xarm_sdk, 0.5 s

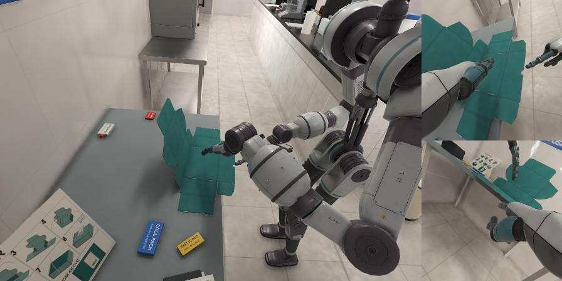R 327 -91 690, 31 14 -94, 86 38 34, 0, tips 45 96 118, 38 178 119, 8 50 80. L 499 134 880, -10 14 -98, -58 80 18, 35, tips 73 -128 92, 38 -177 120, 6 -189 126. Base. Camera 605 801 1575, -4 -78 -63, -100 -1 8
right.set_servo_cartesian([327.0, -90.7, 689.8, 160.0, 0.0, 114.0])
right.set_gripper_position(0)
right.move_thumb(45.1, 95.5, 117.7)
right.move_index(37.5, 178.0, 119.1)
right.move_middle(7.7, 49.6, 80.2)
left.set_servo_cartesian([499.4, 133.7, 879.8, 169.8, 0.0, -144.1])
left.set_gripper_position(249)
left.move_thumb(72.9, -128.1, 91.5)
left.move_index(37.6, -177.5, 119.7)
left.move_middle(5.9, -189.1, 125.6)
base.move(0.0, 0.0, 0.0)

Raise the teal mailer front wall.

right.set_servo_cartesian([358.0, -77.8, 688.8, 160.2, -0.1, 114.1])
right.move_thumb(45.1, 95.4, 118.4)
right.move_index(37.3, 180.9, 115.3)
right.move_middle(7.7, 49.2, 80.0)
left.set_servo_cartesian([499.9, 133.4, 879.2, 169.7, -0.1, -144.2])
left.set_gripper_position(245)
left.move_thumb(72.5, -128.6, 91.7)
left.move_index(37.6, -176.8, 120.3)
left.move_middle(6.3, -189.7, 126.4)
